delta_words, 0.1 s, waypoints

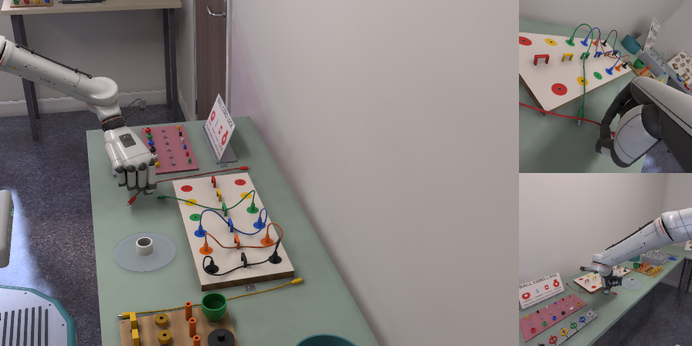R -292 963 1411, 5 100 -4, 62 -6 -78, 0, tips 25 55 155, 26 74 157, 10 64 89, -14 61 79, -31 59 72. Base. Camera 1002, 2 53 85, 100 -4 0

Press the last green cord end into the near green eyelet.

R left 25 down 5 away 21 tipaway 2 cw 8 tipleft 2t501510495i502490494m500500500r500500500l501500500 B501500500
